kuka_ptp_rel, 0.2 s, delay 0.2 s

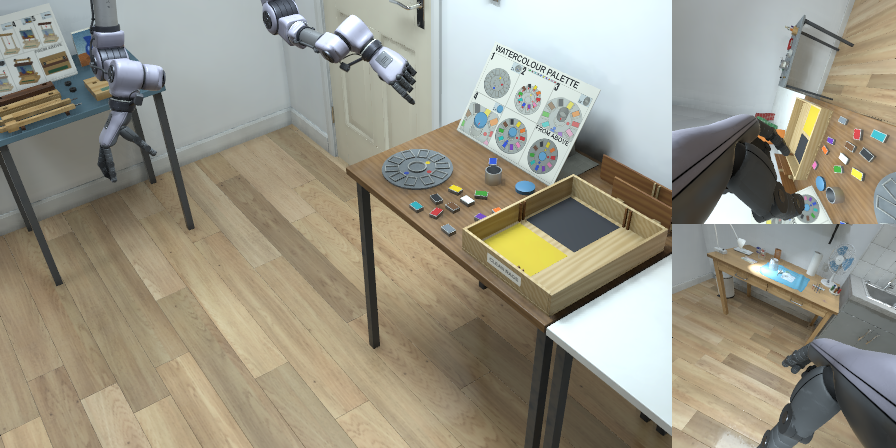R joints 1 13 107 -11 -97 96, 438 -400 295, 25 23 -94, -2 -97 -24, 96, tips 15 -12 123, 26 105 124, 5 106 125, -16 106 122, -40 102 103. L joints 19 -4 78 -30 -47 -13, 631 323 310, 22 55 -81, -97 22 -11, 33, tips 15 -13 124, 23 -80 125, 5 -43 74, -11 -40 66, -27 -38 60. Torso joints 801. Base. Camera 2115 -775 1307, -69 39 -61, 54 84 -8

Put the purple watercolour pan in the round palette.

R: PTP_REL {A1 -0.04, A2 -0.15, A3 0.01, A4 -0.10, A5 0.02, A6 -0.02}
L: PTP_REL {A1 -0.03, A2 0.10, A3 0.07, A4 0.09, A5 -0.03, A6 -0.07}
L: GRIP(33.5)
SET_base({forward 29.0, left -23.5, turn_left 1.96})
